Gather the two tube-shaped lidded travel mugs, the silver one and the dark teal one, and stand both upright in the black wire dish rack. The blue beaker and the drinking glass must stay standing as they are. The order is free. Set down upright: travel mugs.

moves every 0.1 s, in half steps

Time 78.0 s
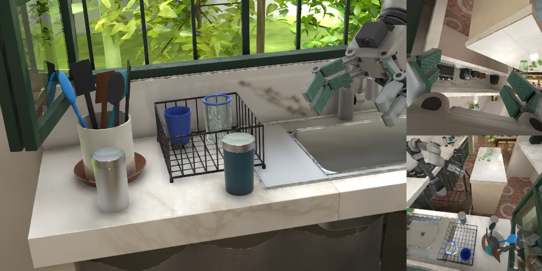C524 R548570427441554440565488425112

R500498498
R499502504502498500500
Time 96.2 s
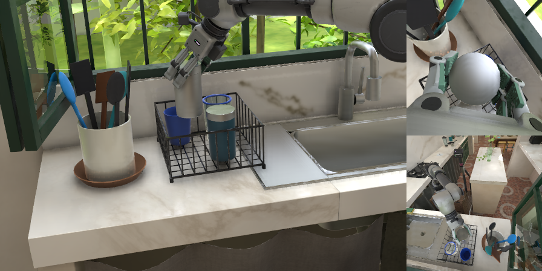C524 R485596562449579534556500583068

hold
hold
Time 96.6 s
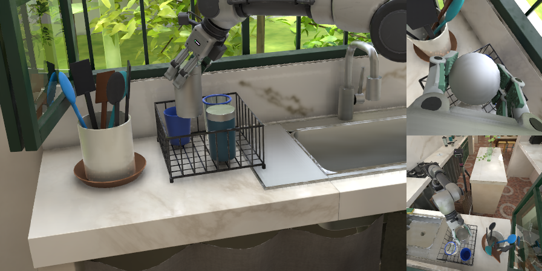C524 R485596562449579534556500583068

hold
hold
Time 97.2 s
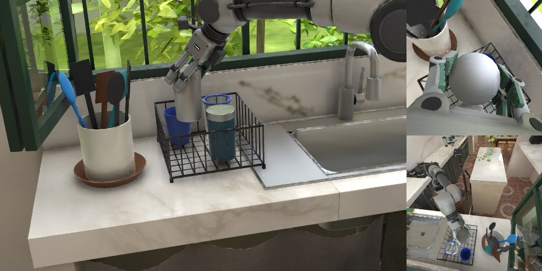C524 R484599562449579535556500583068

R502568498
R502588498
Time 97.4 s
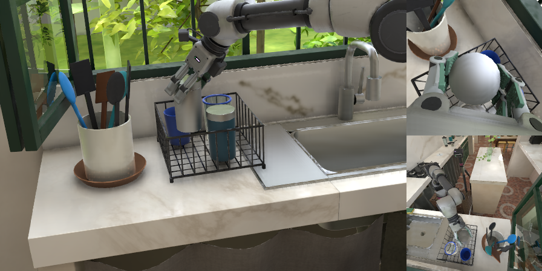C524 R484607562449579535556500583068

R504590497
R504576497
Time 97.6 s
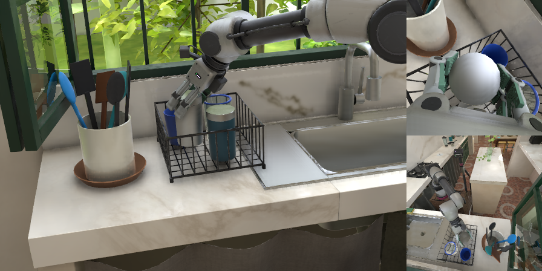C524 R484617562449579535556500583068

R504554497
R504530497
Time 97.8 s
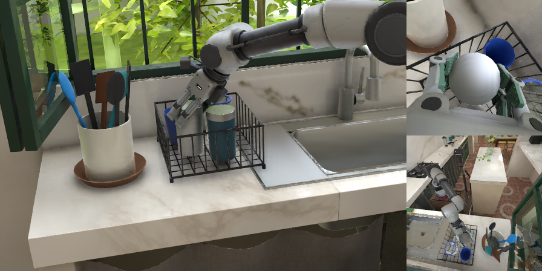C524 R484622562449579535556500583068

R504518497500498500515
hold
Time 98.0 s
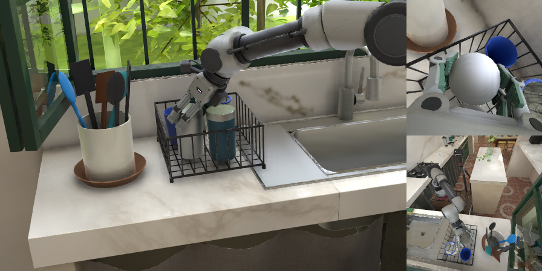C524 R484623562449579534556500583068

hold
hold
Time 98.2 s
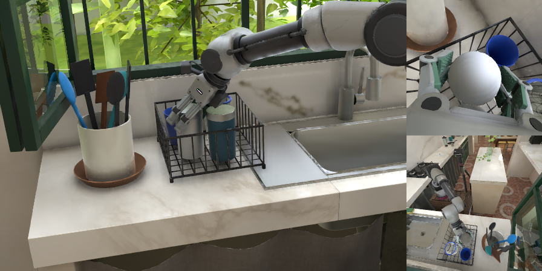C524 R485624562449579534555500583083

hold
hold
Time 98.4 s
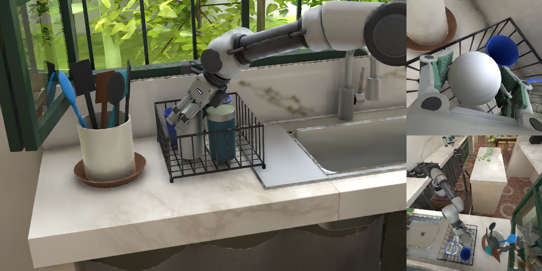C524 R485624562449579534555500583083

R502486498
R502470498
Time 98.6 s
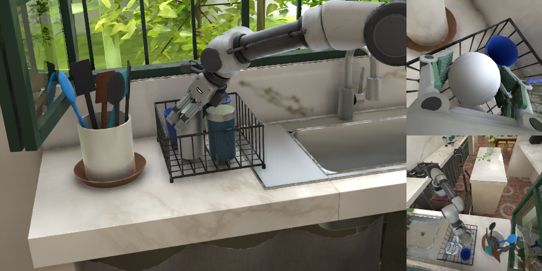C524 R484623562449579534555500583083

R504442497
R506422497500500500510
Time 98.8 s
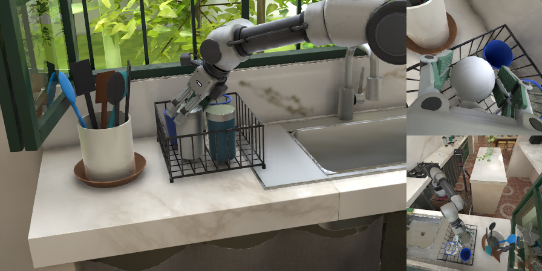C524 R485617562449579534555500583083

R518406487
R534406474500500500525
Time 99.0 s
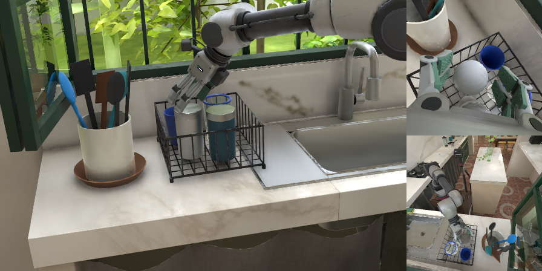C524 R486608560449579534555500583083

R554412458
R566428448500500500529
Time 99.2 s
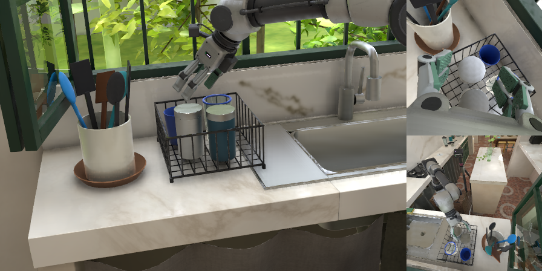C524 R492600556449579534555500583093

R570444445
R564458448
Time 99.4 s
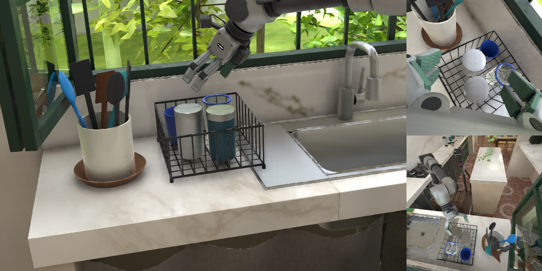C524 R499595551448578534555500583112

R548472461
R532482472
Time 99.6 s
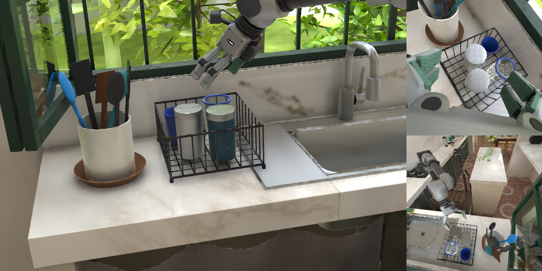C524 R503592548448578534555500583112

R516492485
hold
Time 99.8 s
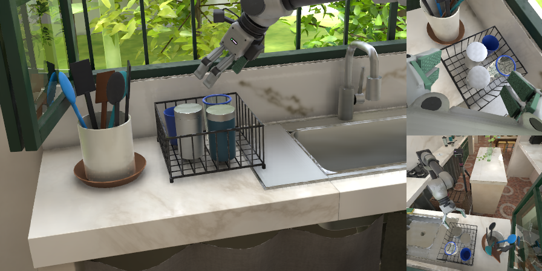C524 R504592546449579534555500583112

hold
hold
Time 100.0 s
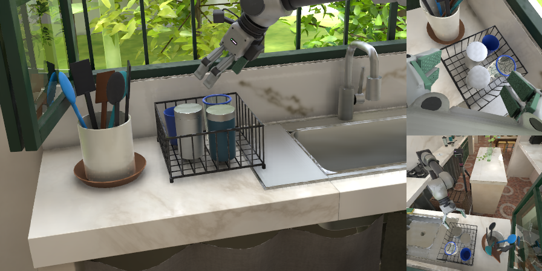C524 R504592546449579534555500583112

hold
R502496500
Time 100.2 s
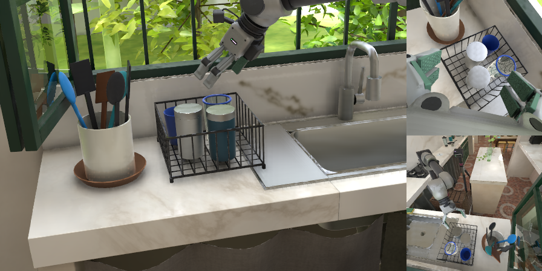C524 R504592546449579534555500583112

hold
R502496498
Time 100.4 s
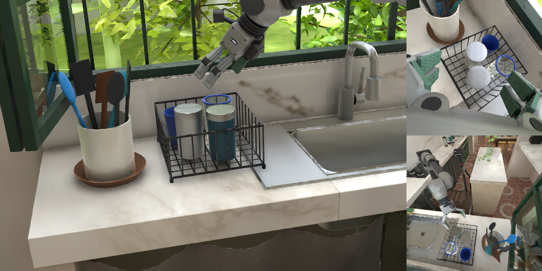C524 R504592547449579534555500583112

hold
hold
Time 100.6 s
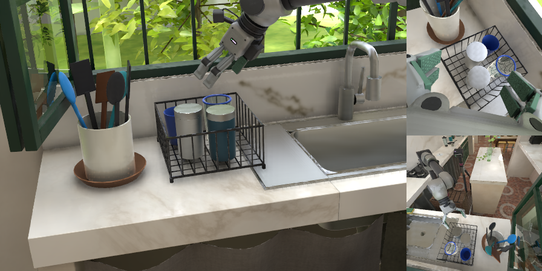C524 R504592546449579534555500583112

hold
hold
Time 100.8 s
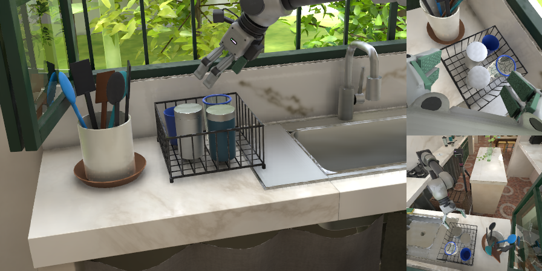C524 R504592546449579534555500583112

hold
hold
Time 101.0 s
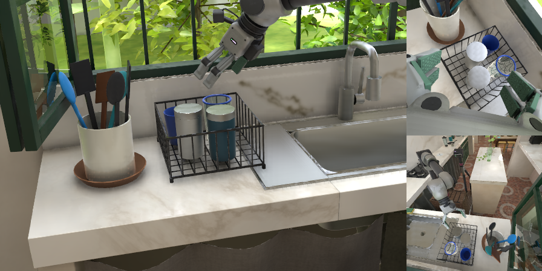C524 R504592546449579534555500583112

hold
hold
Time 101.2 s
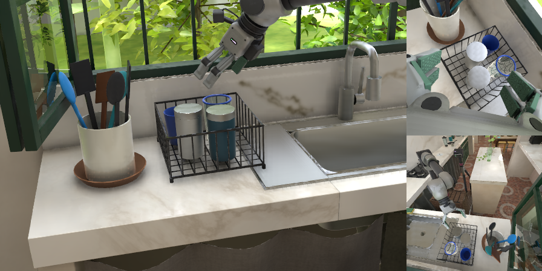C524 R504592546449579534555500583112

done
